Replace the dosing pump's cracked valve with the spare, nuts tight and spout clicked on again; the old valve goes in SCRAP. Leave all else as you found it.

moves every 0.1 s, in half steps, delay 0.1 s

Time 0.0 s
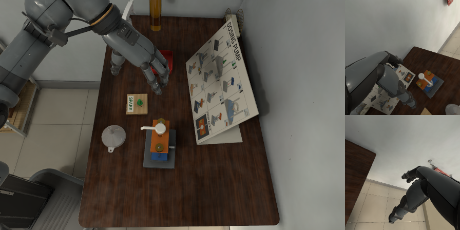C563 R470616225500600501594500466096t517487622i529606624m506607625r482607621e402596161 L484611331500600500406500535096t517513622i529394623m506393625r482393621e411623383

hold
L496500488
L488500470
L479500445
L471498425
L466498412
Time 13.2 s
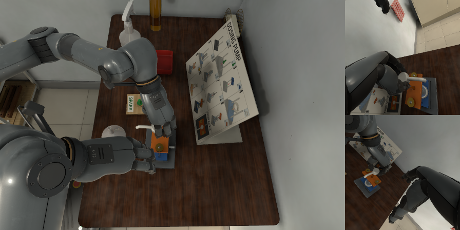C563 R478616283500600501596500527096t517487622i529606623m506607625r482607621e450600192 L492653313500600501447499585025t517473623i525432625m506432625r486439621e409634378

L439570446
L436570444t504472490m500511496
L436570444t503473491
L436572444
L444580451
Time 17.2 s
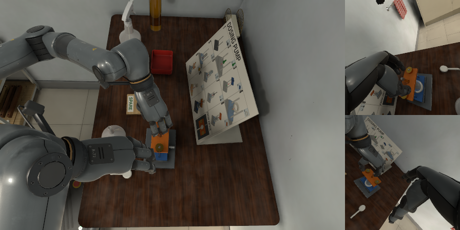C563 R478616283500600501596500527096t517487622i529606623m506607625r482607621e450599192 L493654323499600499442500582044t516483624i526423624m506423624r485423621e405635381

L534520543502496499500
L521548527
L509552513
L503540505
L500520500
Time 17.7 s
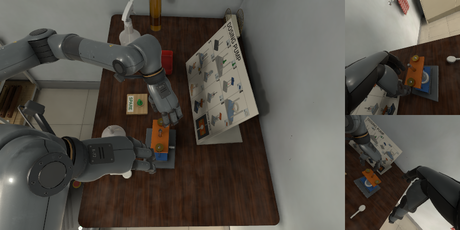C563 R478616283500600501596500527096t517487622i529606623m506607625r482607621e450599192 L499663330500600500441500581044t516483624i526423624m506423624r485423621e406638380

L499508498
hold
L500500500500498500500
hold
hold
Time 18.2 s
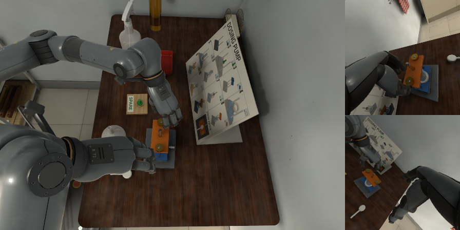C563 R478616283500600501596500527096t517487622i529606623m506607625r482607621e450599192 L499664330500600500440500580044t516483624i526423624m506423624r485423621e405638380

L498516501
L497532499t500497500i500502501m500502501r500503500e493510504
L497538499t500491500i499508500m500508500r501509500e491510505
L498532501t500488500i499512500m500512500r501512500
L500518500502498499500t500488500i499513500m500512500r501513500
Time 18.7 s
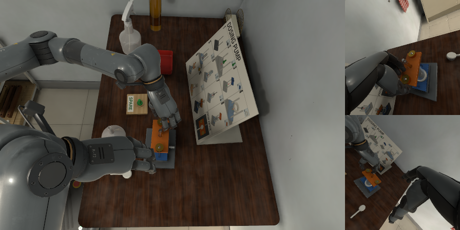C563 R478616283500600501596500527096t517487622i529606623m506607625r482607621e450599192 L498671330500600500440500580031t516477624i526429625m506430624r485430621e404641381

Lt500489500i499511500m500510500r501506500
L499500498500500500500t501495498i500502499m500500499r500503500
Lt502485495i500506497m500501498
Lt503475490i499512495m500504497
Lt503474490i499513495m500506497
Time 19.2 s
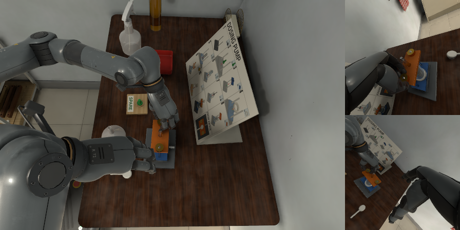C563 R478616284500600500596500527096t517487622i529606623m506607625r482607621e450599192 L498671330500600500440500580019t516470623i525434624m506434624r486437621e404641381

Lt503474490i499516495m500508497r500502500
Lt503475491
hold
Lt504475491
L502498499500498500500
L502498499500480500500
L500500500502460499500
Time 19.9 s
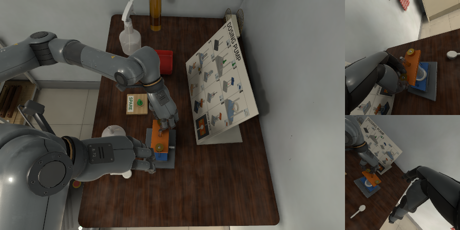C563 R478616284500600501596500527096t517487622i529606623m506607625r482607621e450599192 L498671330500600500435500576019t516470623i525435624m506435624r486439621e403641382

L500500500502450499500
L503500501500446500500
L503500501499448498500
L503500501501448497500
L503500501502448499500
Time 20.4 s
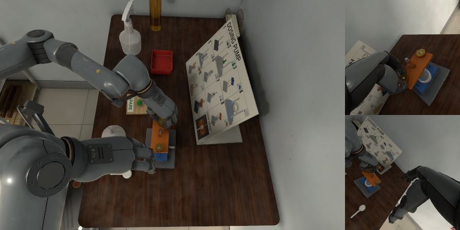C563 R478616283500600501596500527096t517487622i529606623m506607625r482607621e450599192 L498671329500600500406501534019t516470623i525435624m506435624r486439621e399642384

L504500503502448499500
L502500504500448500500
L502500504500448500500
L502500504503448501500
L502500504503452501500
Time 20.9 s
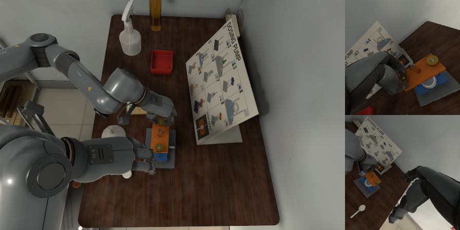C563 R478616283500600501596500527096t517487622i529606623m506607625r482607621e450599192 L498671329500600499400500491019t516470623i525435624m506435624r486439621e402645381

L502500504502468499500
hold
hold
hold
L500500500500500500500
hold
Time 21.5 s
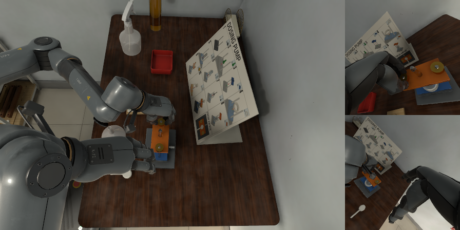C563 R478616283500600501596500527096t517487622i529606623m506607625r482607621e450599192 L498671329501600500403501477019t515470623i525435624m506435624r486439621e404645380

hold
hold
L500500500t506474491
hold
hold
hold
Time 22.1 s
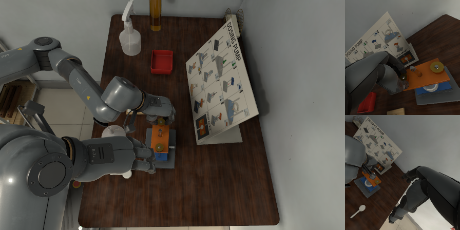C563 R478616283500600501596500527096t517487622i529606623m506607625r482607621e450599192 L498671329501600500403501477019t516470623i525435624m506435624r486439621e404645380

Lt505476491i499515495
L501500502t502488497i499507498m500504499
L502500504t500501500i500499500m500499500
L502500504501500502500r500499500
Lt500501500i500498500m500498500r500498500
Lt500501500i500498500m500498500r500497500
Lt500502500i500497500m500496500r500496500
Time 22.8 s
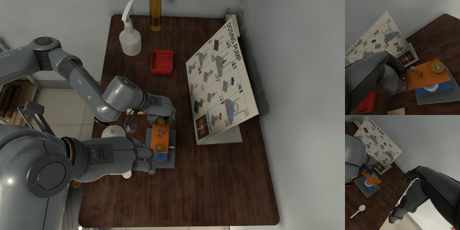C563 R478616283500600501596500527096t517487622i529606623m506607625r482607621e450599192 L499671329500600500403500478024t516473624i525432624m506433624r486437621e404645379

Lt500510499i501491500m500491500r499488500
Lt500517499i501486500m500486500r499487500
Lt501519499i502483500m500482500r498483500
Lt500518500i502482500m500481500r498483500
Li501489500m500488500r499484499
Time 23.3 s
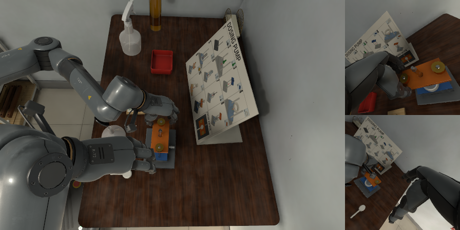C563 R478616283500600501596500527096t517487622i529606623m506607625r482607621e450599192 L499671329500600500403500478063t517493623i527413625m506413624r484418622e404645379

Lt500506501
hold
Lr500498500
L500500500500514500500
L500500500500538500500
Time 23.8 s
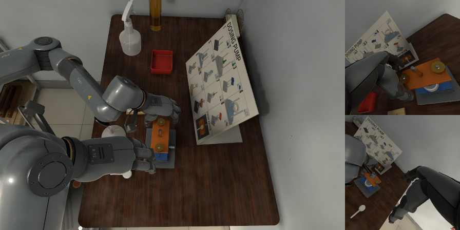C563 R478616283500600501596500527096t517487622i529606623m506607625r482607621e450599192 L499671329500600500401500485075t517499624i528408625m506407624r483407621e404645380

L498498501498552501500
L499498503498556501500
L500498500499556498500
L500498500499556498500
L500500500498540501500
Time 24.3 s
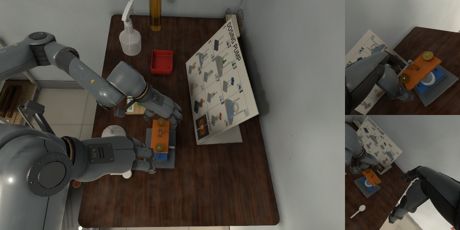C563 R478616283500600501596500527096t517487622i529606623m506607625r482607621e450599192 L498671329501600500405501532075t517499624i528408625m506407624r483407621e399643384

L501498502500518500500
L500500500
L500500500500500500500
hold
hold
L513500500
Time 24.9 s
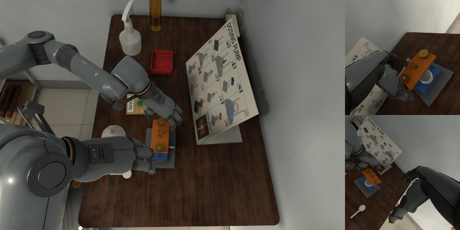C563 R478616283500600501596500527096t517487622i529606623m506607625r482607621e450599192 L499671330500600500408500539075t517499624i528408625m506407624r483407621e400643384

L536500499500502500500
L536500487
L519500472
L510500460e521494484
L516498455
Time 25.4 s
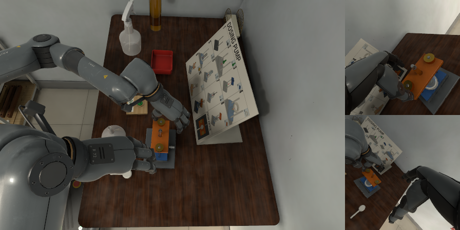C563 R478616283500600500596500527096t517487622i529606623m506607625r482607621e450600192 L505671326500600500408500540077t516501624i528408625m506407624r483407621e406642379

L532498467
L547498490t500494500
L543500520t499493500
L527500547t496493500
L498502556t494496500
